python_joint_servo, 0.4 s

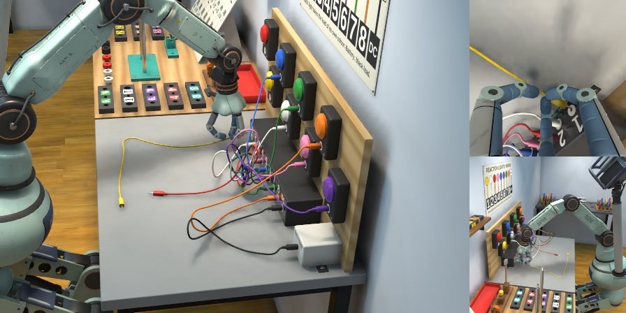R joints -17 31 87 -8 43 22, 545 159 32, 12 0 -99, 99 1 12, 10, tips 0 -23 134, 7 1 136, -8 1 136. Torso joints 105. Base. Camera 202 -1495 988, 18 84 -52, 98 -19 4
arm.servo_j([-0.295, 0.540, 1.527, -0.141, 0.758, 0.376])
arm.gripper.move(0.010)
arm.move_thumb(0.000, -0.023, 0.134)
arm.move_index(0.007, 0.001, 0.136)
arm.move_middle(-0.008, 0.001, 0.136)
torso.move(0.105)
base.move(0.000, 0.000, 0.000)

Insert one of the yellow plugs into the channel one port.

arm.servo_j([-0.289, 0.541, 1.529, -0.140, 0.749, 0.372])
arm.gripper.move(0.000)
arm.move_thumb(0.000, -0.024, 0.134)
arm.move_index(-0.004, -0.001, 0.129)
arm.move_middle(0.002, -0.001, 0.130)
